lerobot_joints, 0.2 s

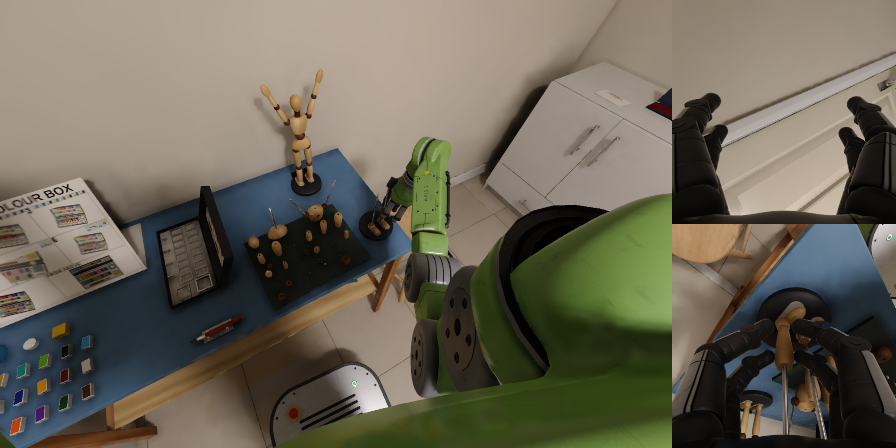R joints 31 1 50 54 148 130 -36, 512 -384 818, 15 21 -97, -78 62 1, 17, tips 18 -17 146, 18 16 146, -18 18 147, -18 -18 147. L joints 31 106 60 11 25 -154 52, 338 523 1670, 28 85 -45, -38 -34 -86, 125, tips 18 70 147, 18 -70 146, -18 -70 147, -18 70 147. Torso joints 677. Base. Head -23 56. Camera 99 -28 1512, 52 -22 -83, -39 -92 0
{"right_j1.pos": 31.2, "right_j2.pos": 1.1, "right_j3.pos": 49.8, "right_j4.pos": 54.3, "right_j5.pos": 148.0, "right_j6.pos": 130.1, "right_j7.pos": -35.8, "right_grip.pos": 13, "right_thumb_x.pos": 18.4, "right_thumb_y.pos": -17.0, "right_thumb_z.pos": 146.2, "right_index_x.pos": 18.4, "right_index_y.pos": 15.8, "right_index_z.pos": 145.8, "right_middle_x.pos": -18.4, "right_middle_y.pos": 17.8, "right_middle_z.pos": 146.6, "right_ring_x.pos": -18.4, "right_ring_y.pos": -18.1, "right_ring_z.pos": 146.6, "left_j1.pos": 31.4, "left_j2.pos": 106.5, "left_j3.pos": 59.5, "left_j4.pos": 11.3, "left_j5.pos": 25.2, "left_j6.pos": -153.6, "left_j7.pos": 52.1, "left_grip.pos": 99, "left_thumb_x.pos": 18.3, "left_thumb_y.pos": 70.3, "left_thumb_z.pos": 146.8, "left_index_x.pos": 18.4, "left_index_y.pos": -70.3, "left_index_z.pos": 146.4, "left_middle_x.pos": -18.4, "left_middle_y.pos": -70.2, "left_middle_z.pos": 146.9, "left_ring_x.pos": -18.4, "left_ring_y.pos": 70.1, "left_ring_z.pos": 146.9, "t1.pos": 677.3, "forward.pos": 0.0, "left.pos": 0.0, "turn_left.pos": 0.0, "pan.pos": -22.7, "tilt.pos": 55.8}

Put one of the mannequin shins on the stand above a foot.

{"right_j1.pos": 31.2, "right_j2.pos": 1.1, "right_j3.pos": 49.7, "right_j4.pos": 54.4, "right_j5.pos": 147.9, "right_j6.pos": 130.1, "right_j7.pos": -35.8, "right_grip.pos": 22, "right_thumb_x.pos": 18.4, "right_thumb_y.pos": -21.3, "right_thumb_z.pos": 146.5, "right_index_x.pos": 18.4, "right_index_y.pos": 21.1, "right_index_z.pos": 146.5, "right_middle_x.pos": -18.4, "right_middle_y.pos": 22.7, "right_middle_z.pos": 146.6, "right_ring_x.pos": -18.4, "right_ring_y.pos": -23.1, "right_ring_z.pos": 146.6, "left_j1.pos": 31.4, "left_j2.pos": 106.5, "left_j3.pos": 59.5, "left_j4.pos": 11.3, "left_j5.pos": 25.3, "left_j6.pos": -153.6, "left_j7.pos": 52.1, "left_grip.pos": 99, "left_thumb_x.pos": 18.3, "left_thumb_y.pos": 70.2, "left_thumb_z.pos": 146.8, "left_index_x.pos": 18.4, "left_index_y.pos": -70.3, "left_index_z.pos": 146.4, "left_middle_x.pos": -18.4, "left_middle_y.pos": -70.1, "left_middle_z.pos": 147.0, "left_ring_x.pos": -18.4, "left_ring_y.pos": 70.1, "left_ring_z.pos": 147.0, "t1.pos": 677.3, "forward.pos": 0.0, "left.pos": 0.0, "turn_left.pos": 0.0, "pan.pos": -22.8, "tilt.pos": 55.8}
